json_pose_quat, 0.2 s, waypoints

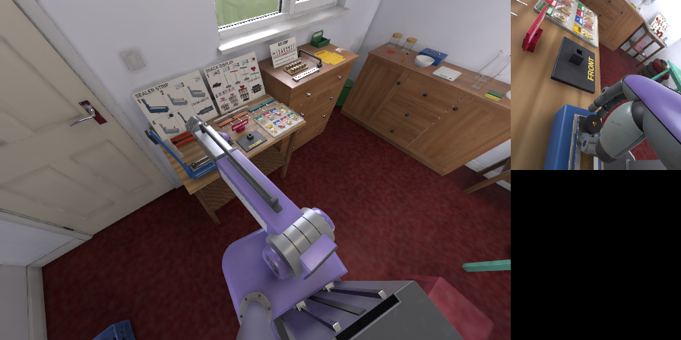R 678 25 87, -1 0 -100, -18 -98 0, 34, tips 15 23 122, 24 71 122, 6 72 123, -8 30 76, -18 31 67. Base. Camera 20 142 831, 49 -23 -84, -43 -90 0
{"arm": {"position": [0.678, 0.025, 0.087], "rotation": [0.001, -0.996, 0.088, 0.003], "gripper": 0.034, "thumb": [0.015, 0.023, 0.122], "index": [0.024, 0.071, 0.122], "middle": [0.006, 0.072, 0.123], "ring": [-0.008, 0.030, 0.076], "little": [-0.018, 0.031, 0.067]}, "base": [0.000, 0.000, 0.000]}

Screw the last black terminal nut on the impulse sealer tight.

{"arm": {"position": [0.677, 0.024, 0.087], "rotation": [-0.002, -0.985, -0.173, -0.001], "middle": [0.006, 0.071, 0.123], "ring": [-0.009, 0.031, 0.077], "little": [-0.018, 0.032, 0.070]}}
